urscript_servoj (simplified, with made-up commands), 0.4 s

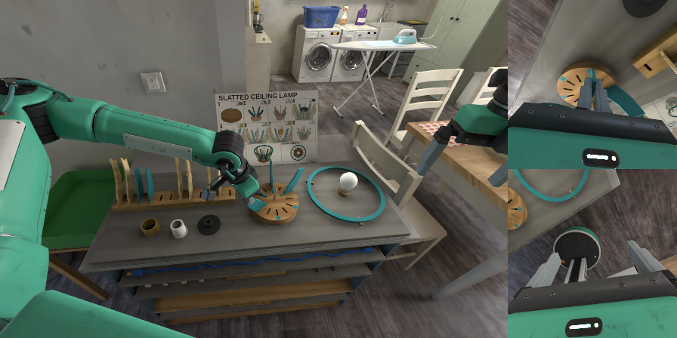R joints 122 56 -101 112 -68 98 -124, 499 -280 338, 0 0 -100, 0 -100 0, 110. L joints 102 43 -112 121 -98 62 39, 518 131 120, 19 -17 -97, 65 76 -1, 4. Torso joints 667. Base. Head 14 42. Camera 136 20 604, 72 18 -67, 24 -97 0
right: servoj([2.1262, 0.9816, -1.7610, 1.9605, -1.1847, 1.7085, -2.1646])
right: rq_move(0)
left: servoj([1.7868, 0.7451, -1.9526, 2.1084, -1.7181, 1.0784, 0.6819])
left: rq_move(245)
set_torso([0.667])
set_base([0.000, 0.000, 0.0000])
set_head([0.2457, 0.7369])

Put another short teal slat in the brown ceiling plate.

right: servoj([2.1259, 0.9801, -1.7610, 1.9580, -1.1842, 1.7091, -2.1656])
left: servoj([1.7917, 0.7403, -1.9726, 2.1084, -1.7329, 1.0635, 0.6900])
left: rq_move(254)
set_base([0.000, 0.000, -0.0002])
